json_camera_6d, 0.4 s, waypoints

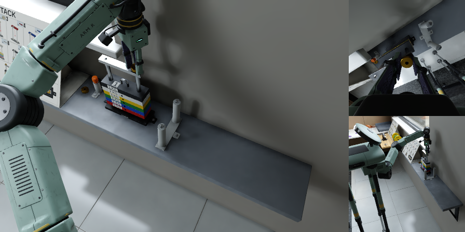R -113 -149 755, -3 56 83, 54 70 -46, 27. Base. Camera 806, 2 -56 -83
{"arm": {"position": [-0.113, -0.149, 0.755], "rotation": [0.839, -0.436, 0.325, 0.543, 0.701, -0.462], "gripper": 0.027}, "base": [0.000, 0.000, 0.000]}

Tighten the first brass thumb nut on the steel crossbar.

{"arm": {"position": [-0.115, -0.149, 0.755], "rotation": [0.916, 0.343, -0.208, -0.400, 0.751, -0.525], "gripper": 0.021}, "base": [0.000, 0.000, 0.000]}
